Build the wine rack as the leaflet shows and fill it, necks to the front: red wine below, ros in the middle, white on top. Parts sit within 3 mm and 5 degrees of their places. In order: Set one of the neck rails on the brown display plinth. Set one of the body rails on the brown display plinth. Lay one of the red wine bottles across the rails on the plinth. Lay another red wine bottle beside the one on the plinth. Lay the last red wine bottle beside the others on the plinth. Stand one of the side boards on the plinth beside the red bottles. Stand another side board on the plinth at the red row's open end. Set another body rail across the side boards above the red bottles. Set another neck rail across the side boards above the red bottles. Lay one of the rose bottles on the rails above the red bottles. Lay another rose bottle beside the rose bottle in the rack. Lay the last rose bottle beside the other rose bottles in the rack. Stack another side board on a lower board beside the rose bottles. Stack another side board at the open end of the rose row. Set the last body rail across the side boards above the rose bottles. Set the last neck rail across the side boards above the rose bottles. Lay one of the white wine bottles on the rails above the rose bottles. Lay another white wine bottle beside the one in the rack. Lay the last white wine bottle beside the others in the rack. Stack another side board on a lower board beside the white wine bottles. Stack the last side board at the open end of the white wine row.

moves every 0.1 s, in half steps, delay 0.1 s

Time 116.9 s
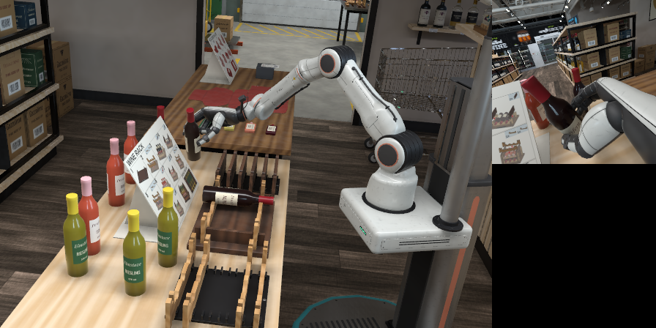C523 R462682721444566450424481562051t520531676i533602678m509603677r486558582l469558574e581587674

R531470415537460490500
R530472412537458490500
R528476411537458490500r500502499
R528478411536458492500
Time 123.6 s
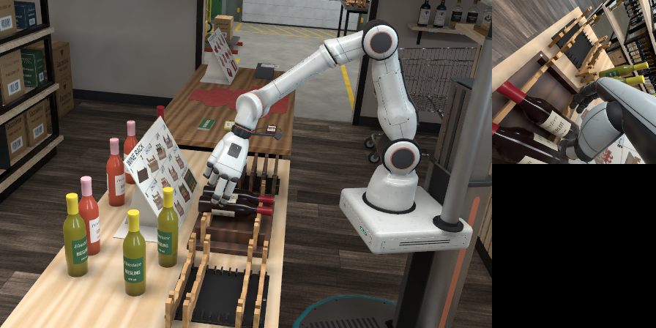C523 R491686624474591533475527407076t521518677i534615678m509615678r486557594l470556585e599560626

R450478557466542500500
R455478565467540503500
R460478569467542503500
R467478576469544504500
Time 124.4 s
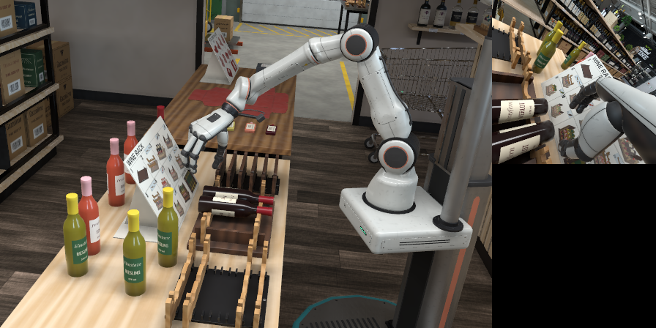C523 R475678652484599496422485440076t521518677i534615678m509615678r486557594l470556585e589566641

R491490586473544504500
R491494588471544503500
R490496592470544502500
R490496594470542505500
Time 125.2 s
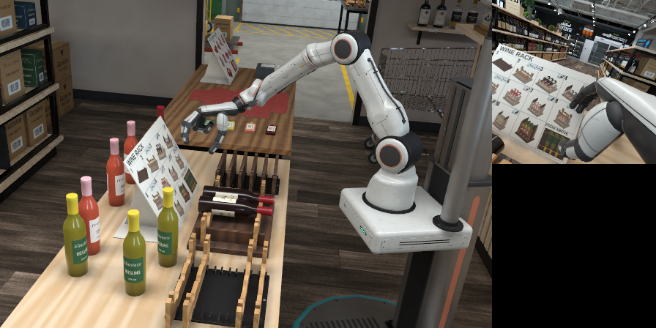C523 R468675692466587465406468512076t521518677i534615678m509615678r486557594l470556585e587573658

R482510599469542507500
R481514598469540508500
R479516597468540510500
R477518596468542510500
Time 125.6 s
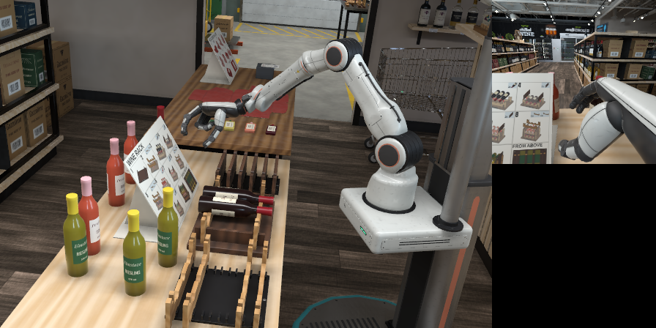C523 R463677714450575456416472547076t521518677i534615678m509615678r486557594l470556585e584581669

R476518594468542510500
R475520591467542512500
R474522588468542515500
R476524585468540515500
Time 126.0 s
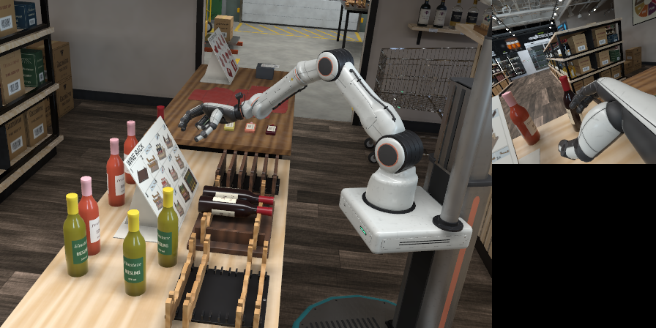C523 R456681735432557455436483575076t521518677i534615678m509615678r486557594l470556585e580592677

R475526579468538513500
R471526564473534513500
R468524544478528511500
R467520516488518505500
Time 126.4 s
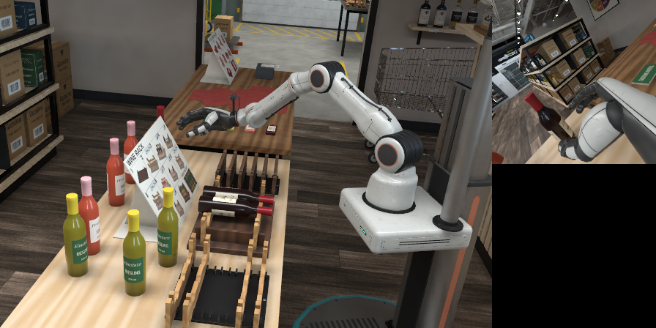C523 R449686752416540462458498591076t521518677i534615678m509615678r486557594l470556585e575604683

R469514495
R481506488502504501500
R495502493
hold
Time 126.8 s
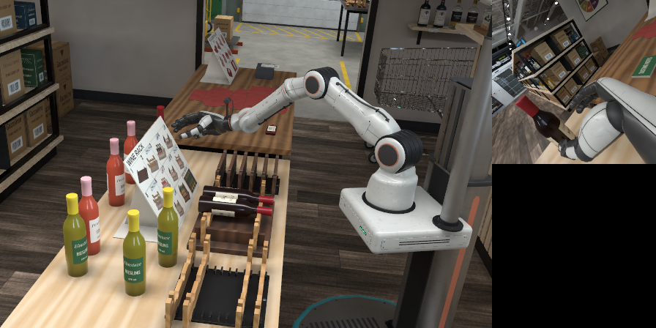C523 R444688753414537466463500593076t521518677i534615678m509615678r486557594l470556585e572609683

hold
hold
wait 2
R502496496
hold
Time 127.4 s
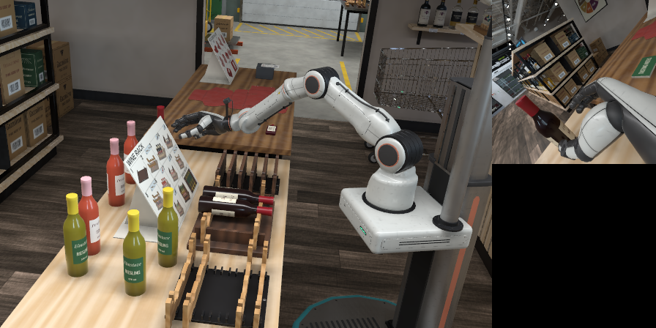C523 R444688753414537466463500593076t521518677i534615678m509615678r486557594l470556585e571609683

hold
hold
R487508491
R471516483
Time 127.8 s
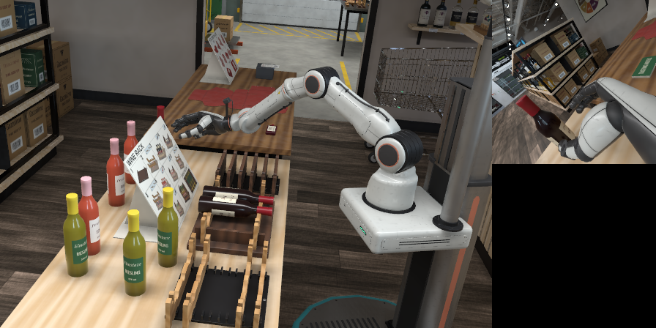C523 R443688752414537466464500593076t521518677i534615678m509615678r486557594l470556585e571609683

R462520478
R463518481
R465514482
R467512485t500503500i500497500m500497500
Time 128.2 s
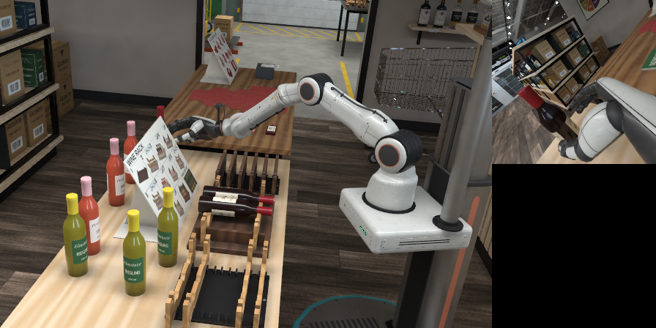C523 R435693748414537466463500593076t521518677i534615678m509615678r486557594l470556585e567615681

R469510486t500504500i500498500m500498500l500500499
R475510487t501514499i499493500m500493499r500501497l500500497
R487504491t500504500i500496500m500496500r500501500l500499500
Rt500504500i500495500m500495500r500500501l500500501
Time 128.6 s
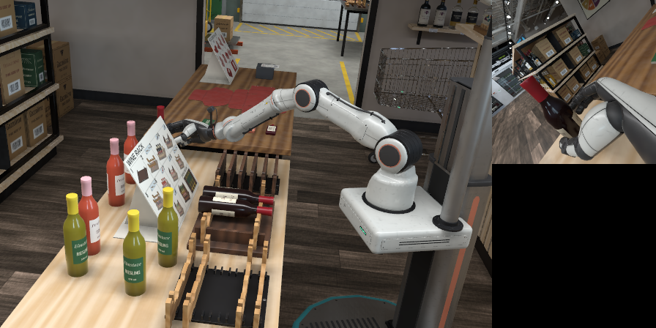C523 R428696745414537466463500593063t522526676i533610678m509610678r486557592l470556583e564620680

Rt499502501i500494500m500496501
Rt500503500m500495500
Rt500504500i500494500m500495500
Rt500500499i500499500m500494500
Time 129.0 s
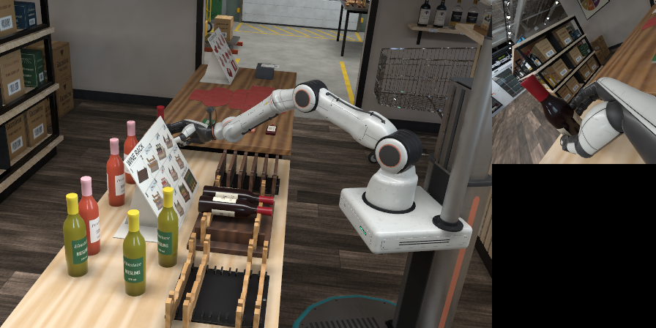C523 R428696745414537466463500593055t521528677i533604678m509604678r486557594l470556585e563620680

Rt500504499i500497499m500498499
Rt501520496i499490498m499492497r500501497l501500497
Rt503535491i498482496m499485494r500500496
R503494499t504542488i498478495m499480494r500500496l501501496
R503478499r500500496l501501496
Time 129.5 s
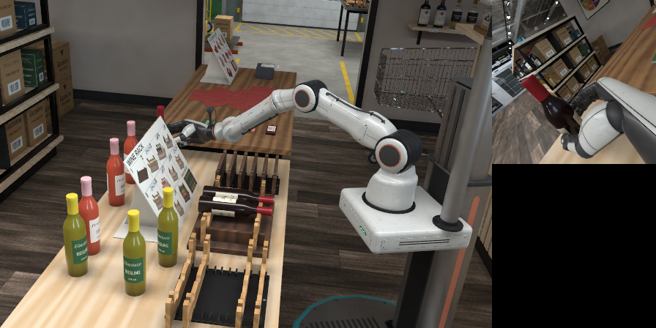C523 R428696745414537466463500593051t521531676i533603678m509603677r486557591l470556582e563620680

R503458499i498477495m499480494r500500496
R502430496503498499500t506541487r500500496l501501497
R503408490508496497500t507542487i498479495r500501496l500501497
R508390477520492492500
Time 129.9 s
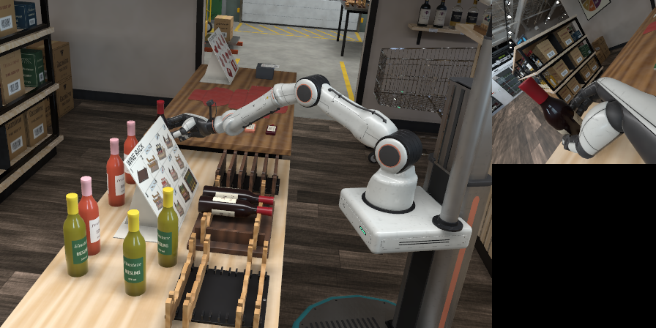C523 R428687745414539466463499593050t519531676i533602678m508602678r486557586l470557578e564615679

R511382461532486487500t508542487r499501496l500501497
R518382448541480483500
R525390439543476482500r499501497l500501497
R531402433543474482500
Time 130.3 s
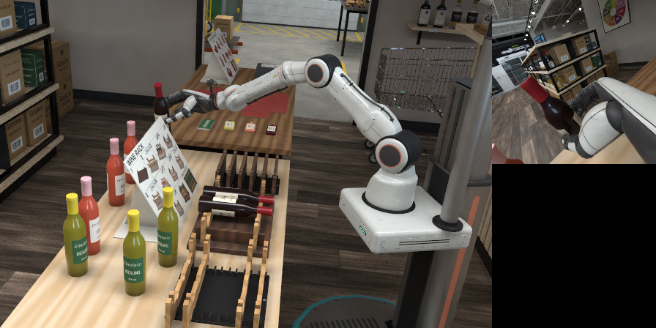C523 R431664736423556469452481586050t520531676i533602678m508602678r486558582l469559574e570596671

R536414426543472482500r500502498l500501498
R543426417542468484500
R547440410540464485500
R550458400537462485500r499502499
